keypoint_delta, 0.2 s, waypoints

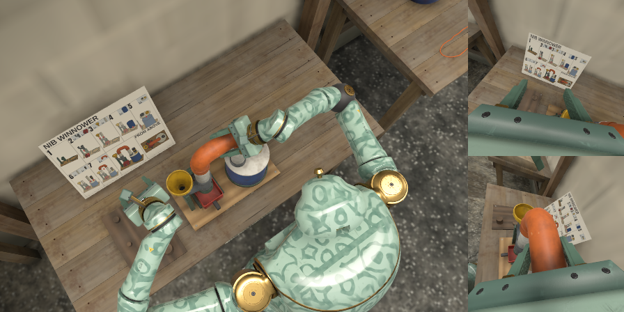R -42 1081 418, -81 59 -4, -44 -56 70, 55. L -279 1060 274, -54 64 55, 71 -1 70, 72. Base. Camera 1495, 0 94 33, 100 0 0

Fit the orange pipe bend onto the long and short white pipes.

R500504500492491512506508490 L500500500 B500500500
